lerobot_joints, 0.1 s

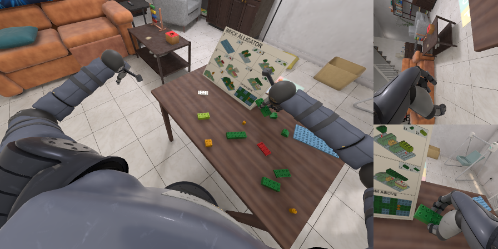R joints 66 35 -73 94 32 -89 109, 642 -185 98, 21 19 -96, 65 -76 -1, 25, tips 15 25 124, 24 65 125, 6 66 125, -10 42 56, -22 42 51. L joints 20 67 -15 104 25 -81 17, 513 560 143, -10 57 -82, -98 -18 0, 34, tips 15 -13 124, 15 -80 125, 6 -44 74, -10 -40 66, -21 -39 59. Torso joints 616. Base. Camera 115 26 574, 50 20 -84, 37 -93 0
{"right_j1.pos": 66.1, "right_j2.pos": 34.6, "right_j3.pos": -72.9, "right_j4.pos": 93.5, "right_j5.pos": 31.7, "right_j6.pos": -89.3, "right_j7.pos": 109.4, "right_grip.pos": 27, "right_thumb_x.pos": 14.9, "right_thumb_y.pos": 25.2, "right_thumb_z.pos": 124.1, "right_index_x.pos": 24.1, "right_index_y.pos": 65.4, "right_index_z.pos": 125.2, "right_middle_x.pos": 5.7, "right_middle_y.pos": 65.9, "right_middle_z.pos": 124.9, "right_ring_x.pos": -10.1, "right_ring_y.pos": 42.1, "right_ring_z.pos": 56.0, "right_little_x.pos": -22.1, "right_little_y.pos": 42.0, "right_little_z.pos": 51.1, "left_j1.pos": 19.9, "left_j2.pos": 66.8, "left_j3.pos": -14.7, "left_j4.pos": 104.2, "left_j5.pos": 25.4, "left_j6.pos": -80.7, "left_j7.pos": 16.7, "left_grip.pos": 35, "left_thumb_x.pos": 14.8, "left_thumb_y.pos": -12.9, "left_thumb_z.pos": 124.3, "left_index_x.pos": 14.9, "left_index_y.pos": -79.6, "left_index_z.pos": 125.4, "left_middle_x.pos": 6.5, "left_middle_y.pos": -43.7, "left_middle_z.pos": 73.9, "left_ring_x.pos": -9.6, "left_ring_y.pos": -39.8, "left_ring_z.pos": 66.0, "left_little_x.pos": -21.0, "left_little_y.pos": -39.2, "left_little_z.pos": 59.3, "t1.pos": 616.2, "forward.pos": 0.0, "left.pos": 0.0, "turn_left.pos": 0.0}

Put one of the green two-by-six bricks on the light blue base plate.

{"right_j1.pos": 66.5, "right_j2.pos": 38.0, "right_j3.pos": -72.6, "right_j4.pos": 92.3, "right_j5.pos": 33.4, "right_j6.pos": -92.5, "right_j7.pos": 113.7, "right_grip.pos": 11, "right_thumb_x.pos": 18.0, "right_thumb_y.pos": 56.4, "right_thumb_z.pos": 112.5, "right_index_x.pos": 21.6, "right_index_y.pos": 48.4, "right_index_z.pos": 119.2, "right_middle_x.pos": 5.2, "right_middle_y.pos": 50.9, "right_middle_z.pos": 118.8, "right_ring_x.pos": -10.6, "right_ring_y.pos": 41.7, "right_ring_z.pos": 56.7, "right_little_x.pos": -21.7, "right_little_y.pos": 42.1, "right_little_z.pos": 50.9, "left_j1.pos": 20.0, "left_j2.pos": 66.8, "left_j3.pos": -14.7, "left_j4.pos": 104.2, "left_j5.pos": 25.4, "left_j6.pos": -80.8, "left_j7.pos": 16.6, "left_grip.pos": 35, "left_thumb_x.pos": 14.9, "left_thumb_y.pos": -13.0, "left_thumb_z.pos": 124.4, "left_index_x.pos": 14.9, "left_index_y.pos": -79.7, "left_index_z.pos": 125.4, "left_middle_x.pos": 6.5, "left_middle_y.pos": -43.7, "left_middle_z.pos": 74.0, "left_ring_x.pos": -9.7, "left_ring_y.pos": -39.8, "left_ring_z.pos": 66.0, "left_little_x.pos": -21.6, "left_little_y.pos": -39.2, "left_little_z.pos": 59.7, "t1.pos": 615.9, "forward.pos": 0.0, "left.pos": 0.0, "turn_left.pos": 0.0}
